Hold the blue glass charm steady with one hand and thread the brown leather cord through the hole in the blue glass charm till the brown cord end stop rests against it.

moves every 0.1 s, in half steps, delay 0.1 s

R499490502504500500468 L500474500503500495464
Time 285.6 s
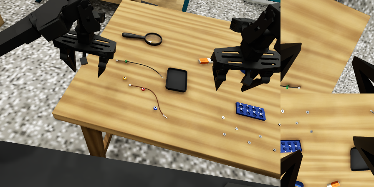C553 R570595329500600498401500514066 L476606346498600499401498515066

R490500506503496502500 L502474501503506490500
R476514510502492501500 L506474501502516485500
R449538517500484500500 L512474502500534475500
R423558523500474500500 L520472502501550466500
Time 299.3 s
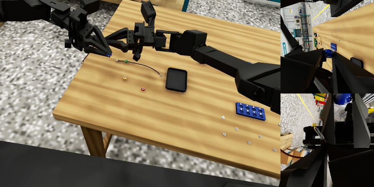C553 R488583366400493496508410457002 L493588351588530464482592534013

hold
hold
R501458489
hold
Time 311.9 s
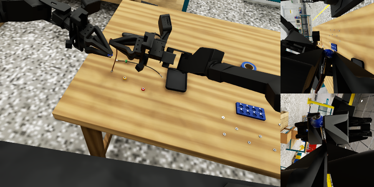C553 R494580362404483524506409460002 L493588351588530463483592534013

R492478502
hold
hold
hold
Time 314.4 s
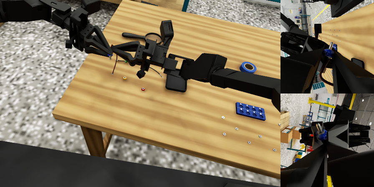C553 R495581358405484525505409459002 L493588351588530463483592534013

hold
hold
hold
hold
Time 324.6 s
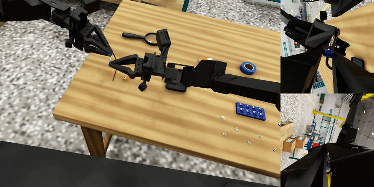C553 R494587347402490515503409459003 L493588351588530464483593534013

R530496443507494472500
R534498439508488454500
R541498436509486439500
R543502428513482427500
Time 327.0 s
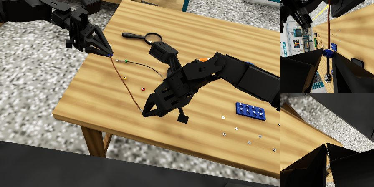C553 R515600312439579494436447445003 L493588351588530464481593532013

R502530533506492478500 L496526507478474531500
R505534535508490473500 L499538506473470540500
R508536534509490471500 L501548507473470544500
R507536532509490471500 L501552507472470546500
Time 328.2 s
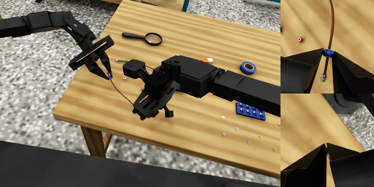C553 R521625324485599495428486432003 L490622358559577475421548461013

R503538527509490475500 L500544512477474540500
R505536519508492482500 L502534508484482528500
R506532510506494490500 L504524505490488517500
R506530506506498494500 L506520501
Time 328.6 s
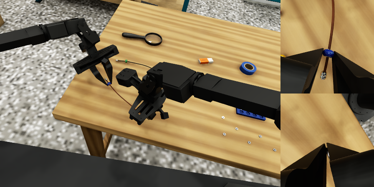C553 R523633327499600498431498428003 L489633360544585471420522444013

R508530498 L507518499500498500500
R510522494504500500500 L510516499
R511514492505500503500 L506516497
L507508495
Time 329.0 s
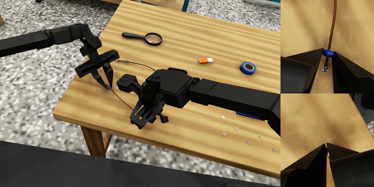C553 R524638327501600499431500427003 L489638360542586471421519442013

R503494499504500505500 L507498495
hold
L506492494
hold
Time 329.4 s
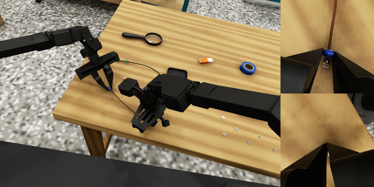C553 R525641326501600499431500427003 L489640360542586471421519442013

hold
hold
hold
hold
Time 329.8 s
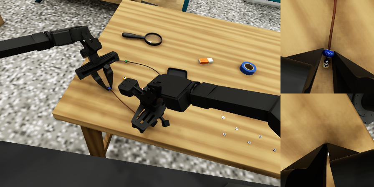C553 R525641326501600499431500427003 L489640360543586471421519442013

R503482502503500504500
R510484499503502502500
R511484497
R510484499503502502500
hold
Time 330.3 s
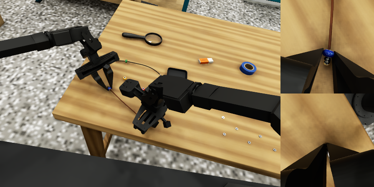C553 R527641325502600499431500427003 L489640360543586471421519442013

hold
hold
R502484505503502504514 L506492494501502498513
hold
hold
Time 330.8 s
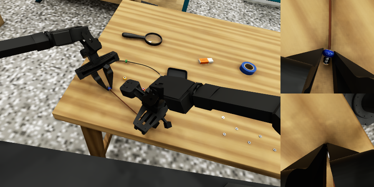C553 R527641325502600499431500427005 L489640360543585471421520442021

hold
R498482503 L504488493501504498500
R497468505 L503460502503502495500
R497452505 L502430508504500493500
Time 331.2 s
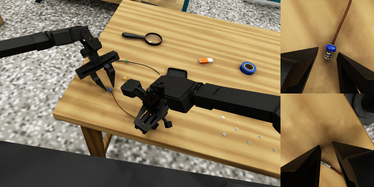C553 R527641325502600498431500428017 L489640361543585471421520442025

R502436501 L492414507
R510424494504500505500 L481398505
R529412482 L463378497
R545402468 L444370485506498490500
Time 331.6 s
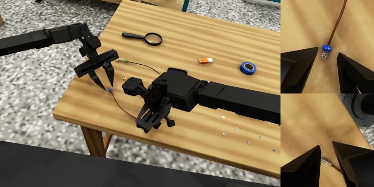C553 R529636323503600497431500428017 L488636360543585470421519442026

R558398457 L433370476
R558402454 L432374473505500491500
R548416460 L442392477
R538436469503500502500 L454412483503498495500
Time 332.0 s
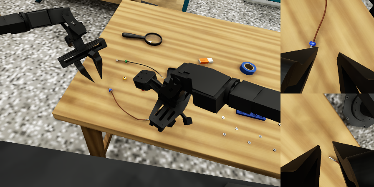C553 R536623318502600498431500428017 L479622356544585471421520442026

R525458480 L471434491
hold
hold
hold
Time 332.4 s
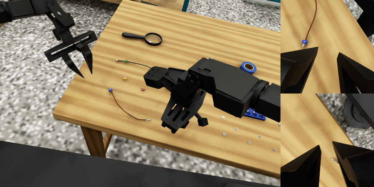C553 R541616313502600498430500428017 L473615354543585470421520442026

hold
hold
hold
hold
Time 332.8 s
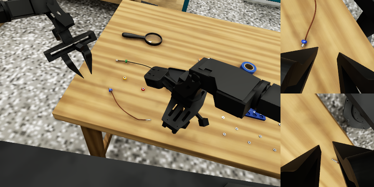C553 R541616313502600498430500428017 L473615354543585470421520442026

hold
hold
hold
hold
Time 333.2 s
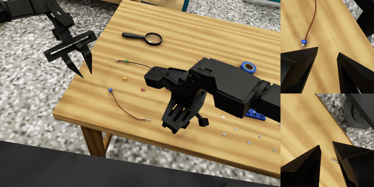C553 R541616313502600498430500428017 L473615354543585470421520442026

done
